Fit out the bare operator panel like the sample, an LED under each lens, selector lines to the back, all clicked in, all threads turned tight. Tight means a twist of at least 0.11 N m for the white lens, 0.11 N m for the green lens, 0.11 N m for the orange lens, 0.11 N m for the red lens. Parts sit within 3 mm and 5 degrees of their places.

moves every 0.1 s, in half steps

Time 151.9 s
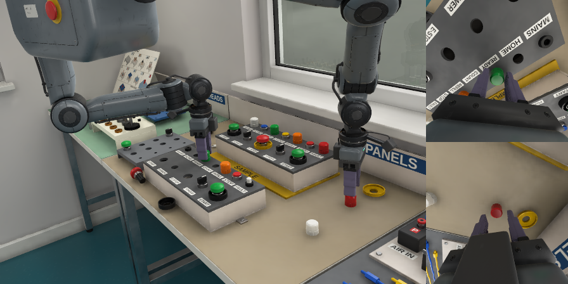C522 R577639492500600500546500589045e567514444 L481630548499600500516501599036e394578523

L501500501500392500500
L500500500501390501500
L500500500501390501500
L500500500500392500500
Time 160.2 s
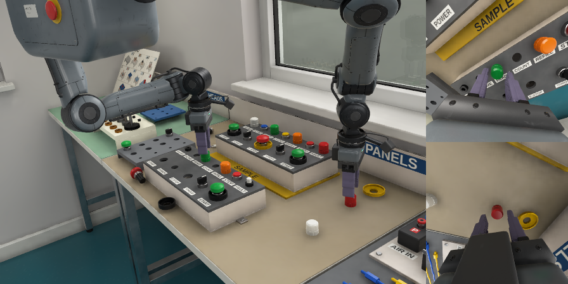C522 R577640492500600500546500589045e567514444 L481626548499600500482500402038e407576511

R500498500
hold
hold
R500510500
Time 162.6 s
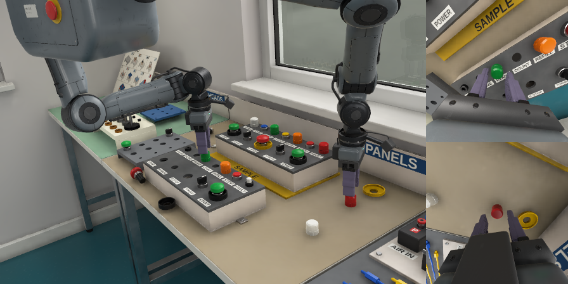C522 R577640492500600500546501589045e566514444 L481625548499600500482500402038e408576511

R500518500501498499500
R499512499
R499504499500500500500
hold
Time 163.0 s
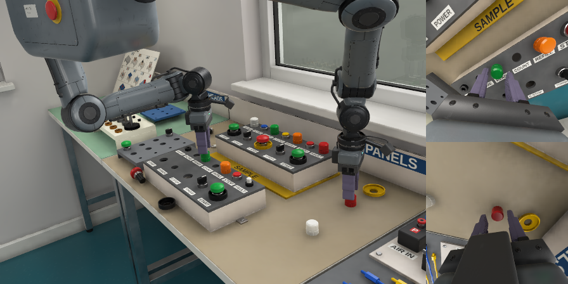C522 R577642492500600500546500589045e566516445 L481625548499600500482500402038e408576511

hold
R500500500
hold
R500498500
R500496500
R500494500
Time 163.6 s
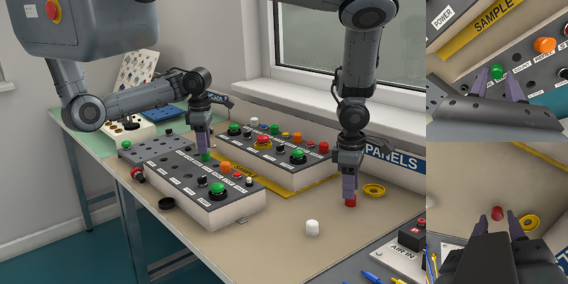C522 R577642492500600500546500589045e566516445 L481625548499600500482500402038e408576511

R500494500
R503494500
R503492500
R500492500
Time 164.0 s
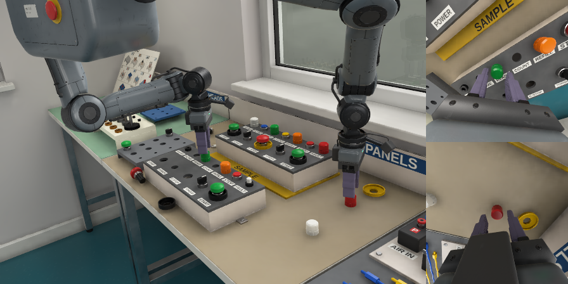C522 R577640492500600500546500589045e566515444 L481625548499600500482500402038e408576511

R500494500
R499496501
hold
hold
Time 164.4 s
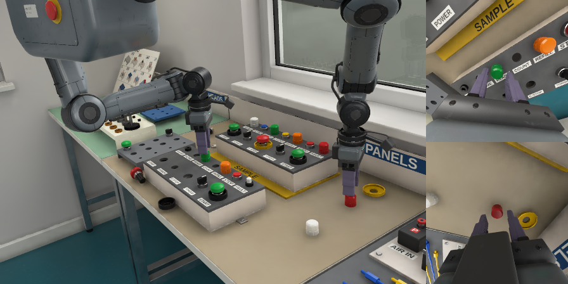C522 R577639492500600500546500589045e567514444 L481625548499600500482500402038e408576511

hold
R500510500
R500518500500502500500
R500514500
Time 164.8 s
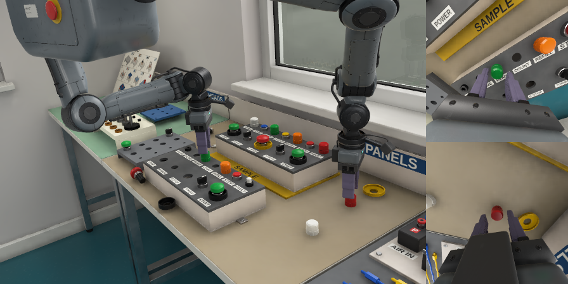C522 R577642492500600500546500589045e566516444 L481625548499600500482500402038e408576511

hold
hold
R499500499
hold
hold
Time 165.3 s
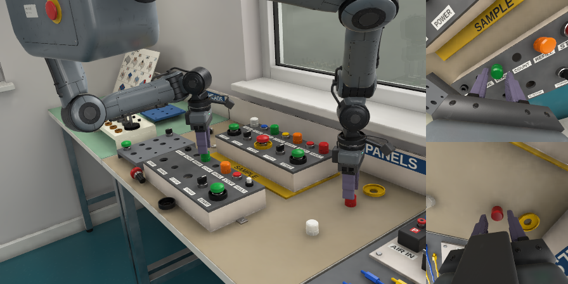C522 R577642492500600500547500589045e566516445 L481625548499600500482500402038e408576511

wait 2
R500498500
R500496500
R501494501e503490506
R501494501e503490506
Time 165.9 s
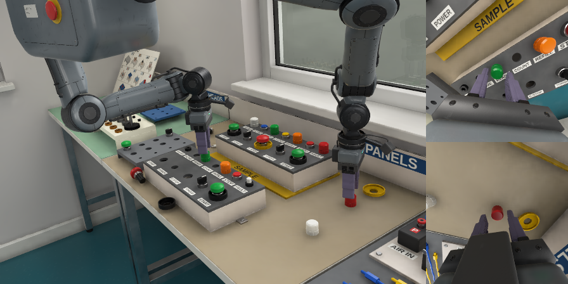C522 R577641492500600500547500588045e566515445 L481625548499600500482500402038e408576511

R501492501e501494499
R499494499
R499494499
R500496500
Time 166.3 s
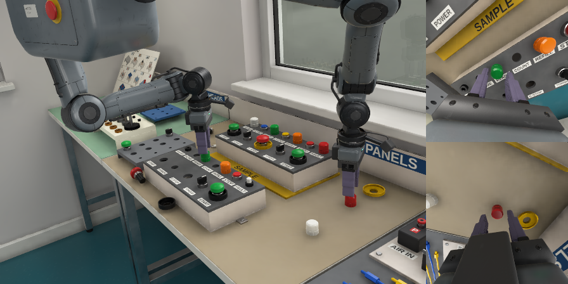C522 R577639492500600500547500588045e567514444 L481625548499600500482500402038e407576511

hold
hold
hold
R500510500
R500518500500498500500
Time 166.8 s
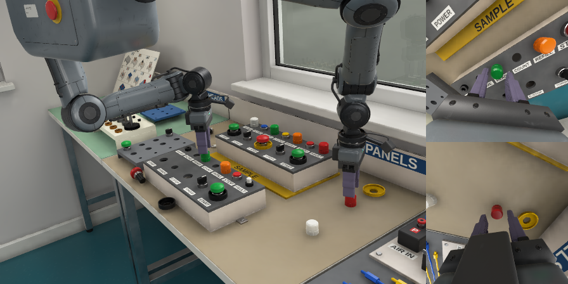C522 R577641492500600500546500589045e566514445 L481625548499600500482500402038e408576511

R497514500
hold
hold
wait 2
R500498500
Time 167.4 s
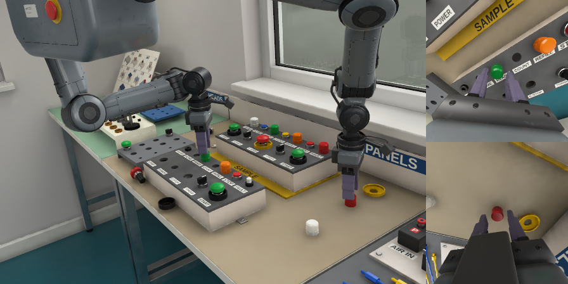C522 R576642492500600500546500589045e566515445 L481625548499600500482500402038e408576511

R501496501
R501494501
R500494500
R501494499
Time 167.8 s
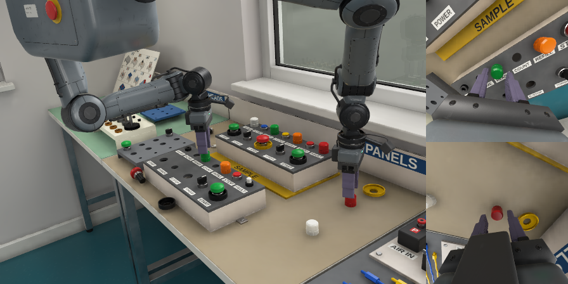C522 R577641492500600500546500589045e566515445 L481625548499600500482500402038e407576511

R501494499
R500492500
R499492499
hold
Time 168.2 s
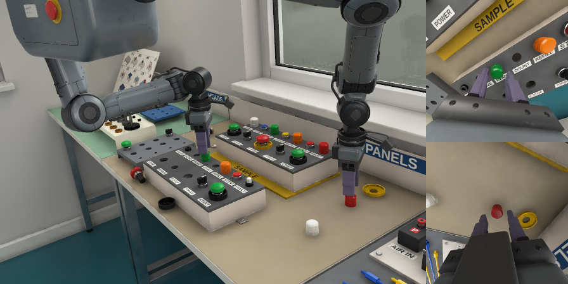C522 R577639492500600500546500589045e567514444 L481625548499600500482500402038e407576511

hold
hold
R501510501
R501518501
R499514501
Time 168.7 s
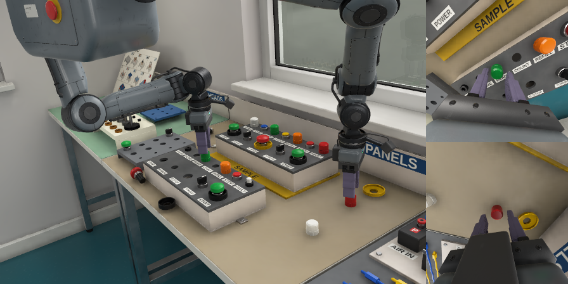C522 R577641492500600500546500589045e566515445 L481625548499600500482500402038e408576511

hold
hold
hold
hold
L500500500500454500500
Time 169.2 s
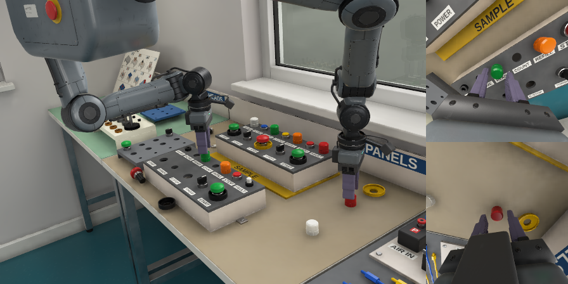C522 R577642493500600500546500589045e566515445 L481625548499600500482500402038e408576511

L500500500500412500500
L499494499500422500500
L500488500500450500500
L501484499501462499500
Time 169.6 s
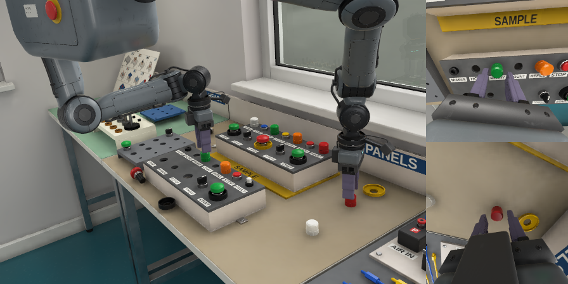C522 R577642493500600500546500589045e566515445 L481624548499600499535500406038e404576512

L500484500501464499500
L499486501500464500500
L500486500500466500500
L501490499500480500500
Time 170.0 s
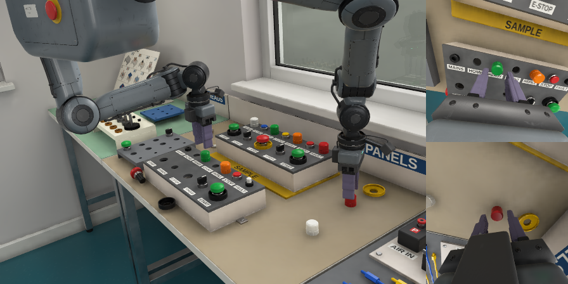C522 R577642493500600500546500589045e566515445 L481621548500600500559500419038e403576511

hold
hold
hold
hold
Le510498496
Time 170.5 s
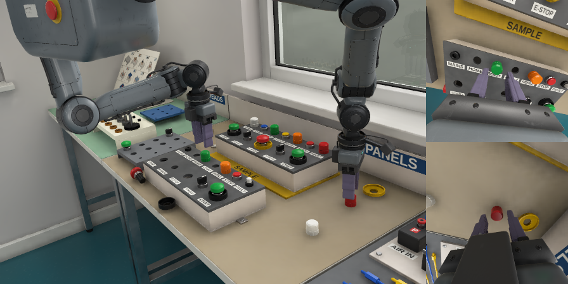C522 R577642493500600500546500589045e566515445 L481620548500600500561500421038e404576511

hold
Le510498493
hold
hold
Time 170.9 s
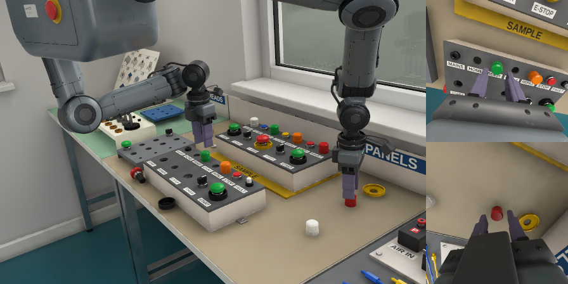C522 R577642493500600500546500589045e566515445 L481620548500600500561500421038e405576510

L497492508500488500500
L493484518500478500500e494502506
L488474534500474500500e496502504
L481470549500474500500e501502507
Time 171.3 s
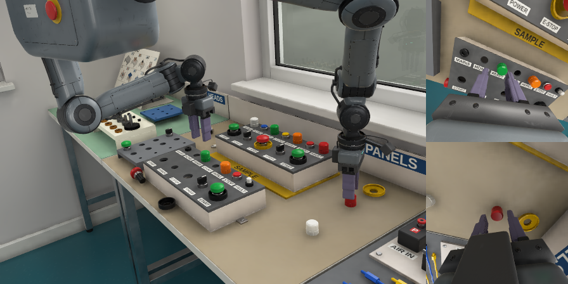C522 R577642492500600500546500589045e566515445 L479616553500600500573500432038e405576510

L474466566500474500500e505502511
L470468579501474501500
L465472588501474501500
L465476591500474500500
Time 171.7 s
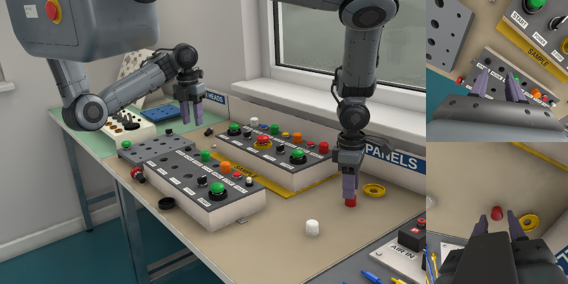C522 R577642493500600500546500589045e566515445 L472610571500600500585500448038e408576513

L464480593500474500500
L464486593501474501500
L466490586501474501500
L469494577503474500500
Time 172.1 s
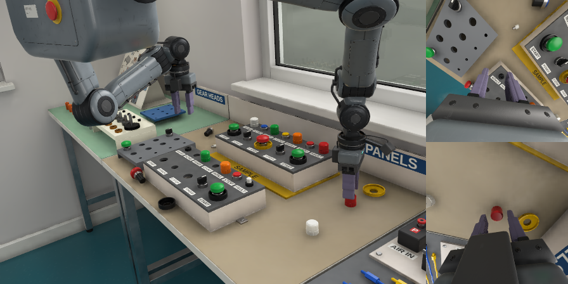C522 R577642493500600500546500589045e566515445 L464607590500600499594500466038e412576522

L473498564503474500500
L478500552500476500500
L489500529500486500500
hold
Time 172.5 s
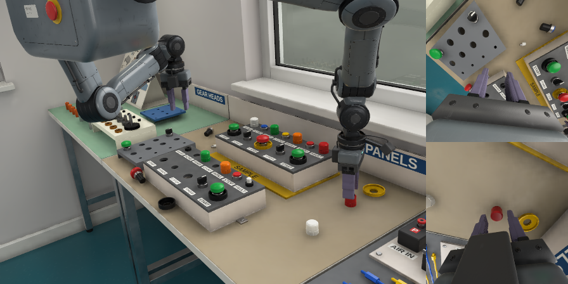C522 R577642493500600500546500589045e566515445 L461607600500600500598500479038e413575528

L500500500
hold
hold
L504498502
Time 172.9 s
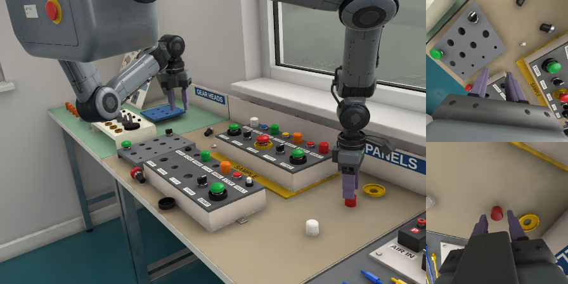C522 R577642493500600500546500589045e566515445 L461606600500600500598500479038e413575528

L510494504504498499500
L521488510509498497500
L532482516511498497500
L545474521514498497500
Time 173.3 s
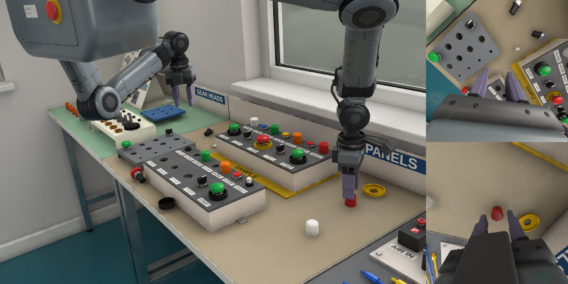C522 R577642492500600500546500589045e566515445 L466603602501600507598500480038e413575531

L555468522518498496500
L563464523523498492500
L569462520524496491500
L575458517526496489500e505486548
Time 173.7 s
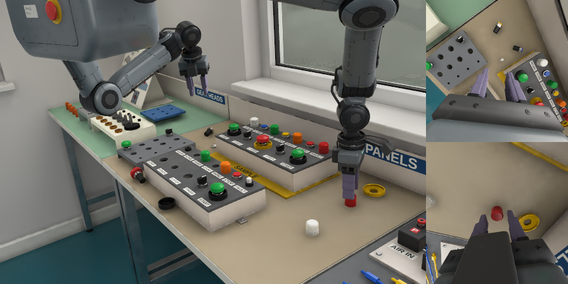C522 R577642492500600500546500589045e566515445 L478596607505597522598499482038e412574541

L579456516526496486500e506484552
L580460509526496486500e501482559
L578466503527498485500e497478564
L572472497524498482500
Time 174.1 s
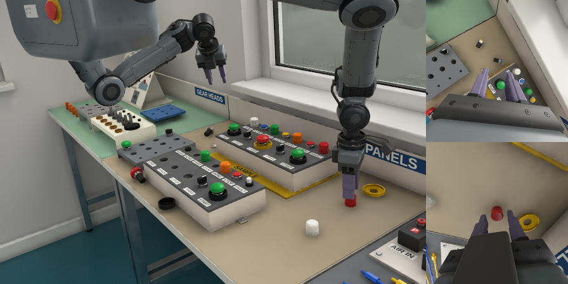C522 R577642492500600500546500589045e566515445 L496587609513590542598493484038e413569554

L565482493522498482500
L555496491520498483500
L543510492516498485500e490462568
L528524495513500488500e490458565
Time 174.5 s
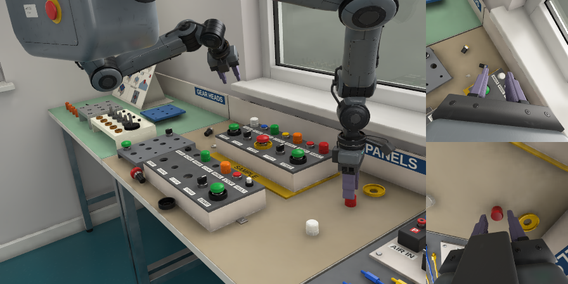C522 R577642492500600500546500589045e566515445 L508586607523580555597484484038e410562569

L516534502512504489500e484452568
L503542509507508493500e482448567
L493546515506518500500e482442565
L485548522503528509500e480432566
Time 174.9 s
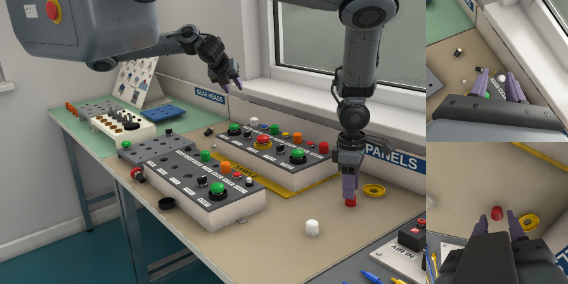C522 R577642492500600500546500589045e566515445 L509597609531575559594482473038e407550584

L472548532497536517500e480426563
L458544537494542525500e479420559
L443540538491546531500e476420553
L428532541489542532500e475424543
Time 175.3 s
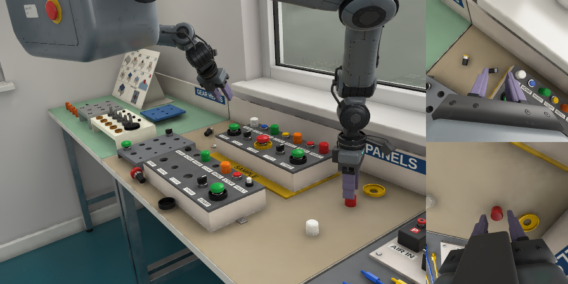C522 R577642493500600500546500589045e566515445 L498606618532583545583498445038e402533597

L417524541485536531500e474426536
L409516540482530531500e474428531
L400508540480524531500e474432525
L397502534480518528500e471438519
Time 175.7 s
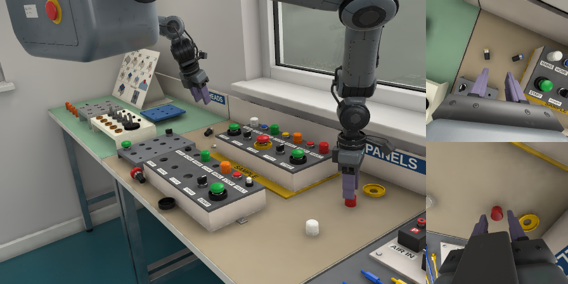C522 R577642493500600500546500589045e566515445 L477609627520594527569506428038e396517604

L398498529478512524500e471446514
L402494522478508521500e473454509
L412488518480506517500e477458508
L423486512481504515500e480464505
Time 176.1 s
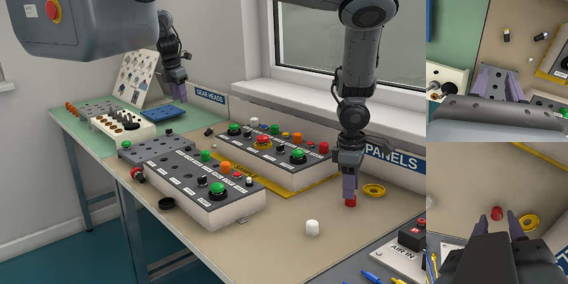C522 R577642493500600500546500589045e566515445 L457607631507599511564504423038e389506606

L433486508484502512500e480472502
L443488504486500508500e483478502
L455490502489498505500e484482501
L469492502491500505500e492490500
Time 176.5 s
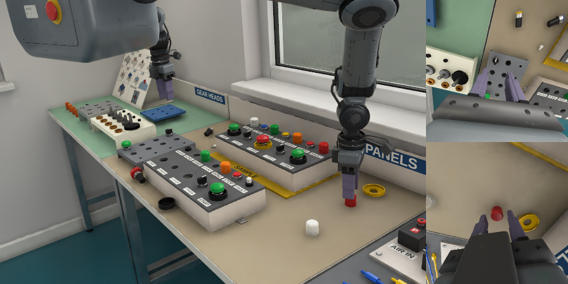C522 R577642493500600500546500589045e566515445 L445604632501600502564501423038e385501607

L484496501e497494500
L494500500499500501500
hold
hold
hold
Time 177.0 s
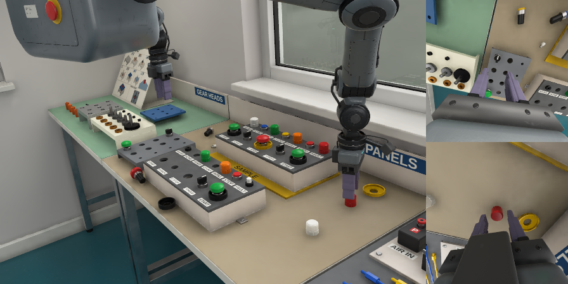C522 R577642493500600500546500589045e566515445 L444604632500600500563500423038e384500607

R500506500500502500500
R500514500
R500520500
R500520500500500500460
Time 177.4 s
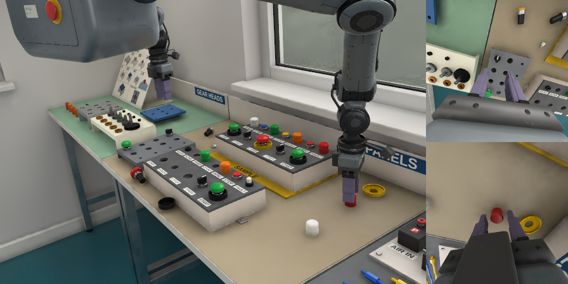C522 R577645493500600500547500588045e565517446 L444604632500600500563500423038e384500607

R499516499500500500460
R500510500500500500460
R501506499
R500502500500500500469
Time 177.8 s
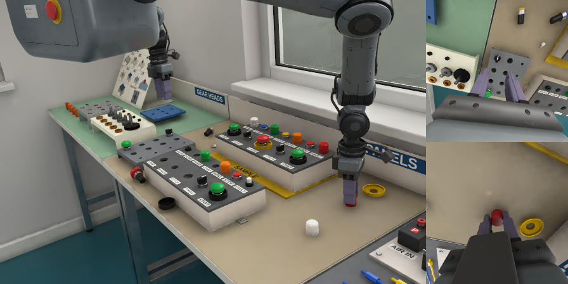C522 R577647492500600500547500588028e565519447 L444604632500600500563500423038e384500607

hold
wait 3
R499478499 L499518499500500500484
R497454500500498500500 L499538499
R494436500500486500500 L501558499
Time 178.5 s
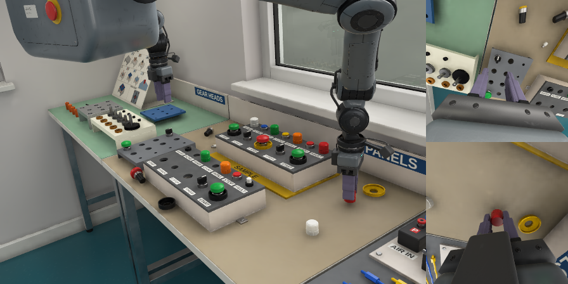C522 R576642492500600500546500589028e566516445 L443608632500600500563500423038e385502607

R480432502499472501500 L503570500
R460440505499464501500e508468476 L501576499
R446450507500462500500e505476482 L499574499
R435460510500464500500e504476493 L499560499
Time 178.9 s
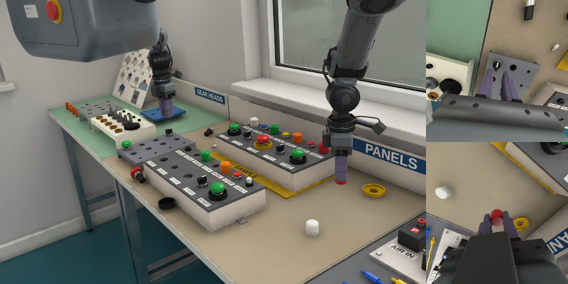C522 R570630493500600500526500596028e568508439 L444622632500600500563500423022e391510606

R430468511500464500500 L500544500500498500500
R428476511500464500500 L500524503
R426480510499464501500
R423484510499462501500
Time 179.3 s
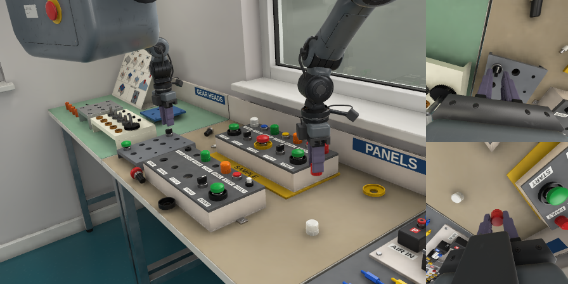C522 R555623495500600500499500600028e568505441 L444631632500600500564500423022e393514605

R425488511500462500500
R425492511501464501500
R423494510501464501500
R423496510500464500500e493502551
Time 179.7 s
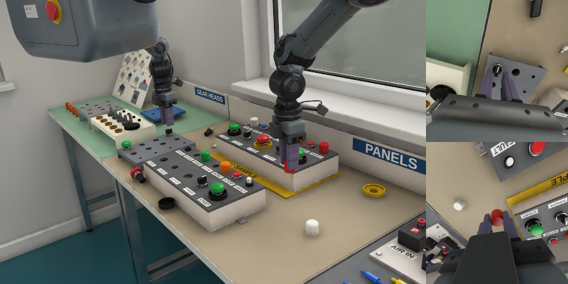C522 R536620498500600500467500595028e568506448 L444630632500600500564500423022e393514605

R422500511499464501500
R423504512499464501500
R426506510500464500500
R433510508500468500500
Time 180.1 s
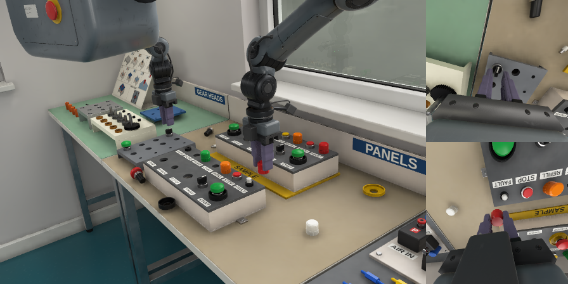C522 R519621500500600500443500582028e565509461 L444630632500600500564500423022e393514605

R445512506500474500500
R469508505500484500500
R490502501
hold
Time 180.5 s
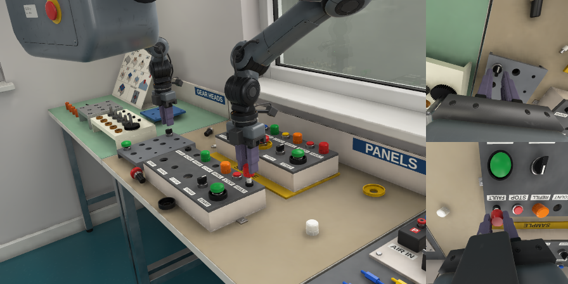C522 R512623501500600499432501574028e562511467 L444630632500600500564500423022e393514605

hold
R500500500
hold
R500502500
R499516499
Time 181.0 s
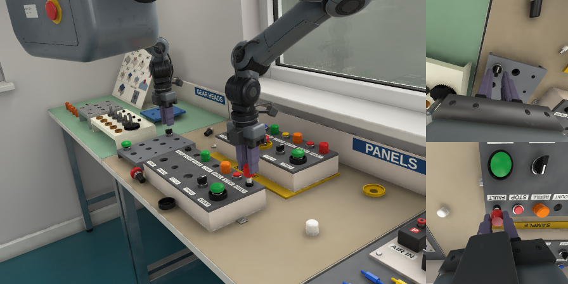C522 R512623501500600499433500574028e562511467 L444630632500600500564500423022e393514605

R497528497
R499528499
R500520500
R500514500
